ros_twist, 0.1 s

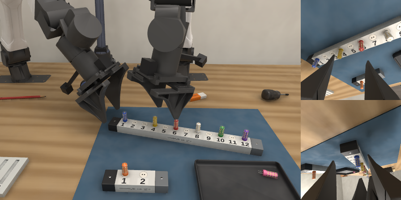R 371 76 847, 25 59 -77, -92 39 1, 62. L 405 220 876, 14 -21 -97, 83 56 0, 60. Camera 848 171 1154, -87 1 -50, 2 100 0

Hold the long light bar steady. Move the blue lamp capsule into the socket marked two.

right_twist: {linear: {x: -0.003, y: 0.015, z: 0.049}, angular: {x: -0.05, y: 0.02, z: -0.10}}
right_gripper: {position: 0.062}
left_twist: {linear: {x: 0.025, y: 0.056, z: -0.003}, angular: {x: 0.00, y: 0.00, z: -0.73}}
left_gripper: {position: 0.060}
